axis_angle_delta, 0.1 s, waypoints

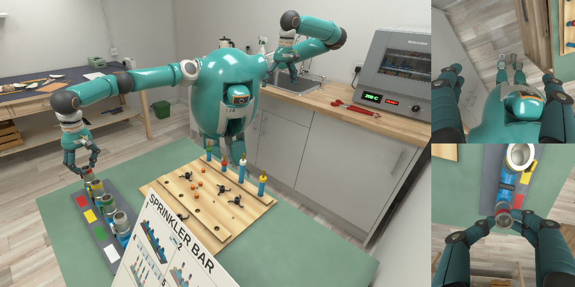R 409 -699 138, 0 -2 -100, 61 -80 2, 22, tips 0 -20 145, 12 19 146, -12 19 146. L 325 98 330, 0 0 -100, 0 -100 0, 126, tips 0 75 145, 12 -74 147, -12 -74 147. Base. Camera 1146 -512 635, -79 31 -53, 35 94 2

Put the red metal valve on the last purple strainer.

right position: 0.0 -0.1 -0.2; rotation: 0.01 0.00 -1.00 38.0; gripper: 0.7; thumb: 0.0 1.4 -0.5; index: 0.0 -1.0 -0.3; middle: 0.0 -1.2 -0.4
left position: 0.0 -0.1 0.0; rotation: 0.69 -0.72 -0.11 0.2
base: 0.0 0.0 0.0
